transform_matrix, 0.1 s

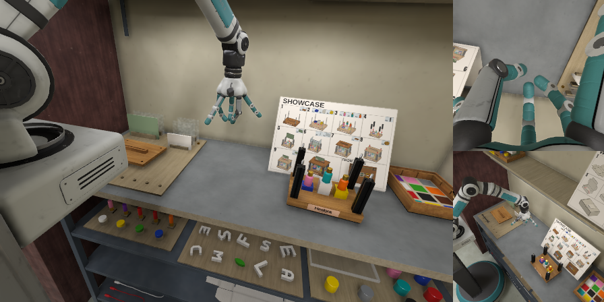R 594 -220 230, 0 0 -100, 70 71 0, 18, tips 0 -17 147, 113 -36 129, 10 13 147, -10 14 146, -110 -36 132. Base. Camera -144 -377 486, 87 19 -46, 24 -97 6
matrix: -0.714 0.700 -0.002 0.594 0.700 0.714 -0.001 -0.220 0.001 -0.002 -1.000 0.230; gripper: 0.018; thumb: 0.000 -0.017 0.147; index: 0.113 -0.036 0.129; middle: 0.010 0.013 0.147; ring: -0.010 0.014 0.146; little: -0.110 -0.036 0.132
base: 0.000 0.000 0.000

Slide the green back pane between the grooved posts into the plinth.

matrix: -0.714 0.700 -0.001 0.594 0.700 0.714 -0.007 -0.215 -0.004 -0.006 -1.000 0.232; thumb: 0.000 -0.018 0.147; little: -0.113 -0.037 0.128
base: -0.001 0.032 0.000
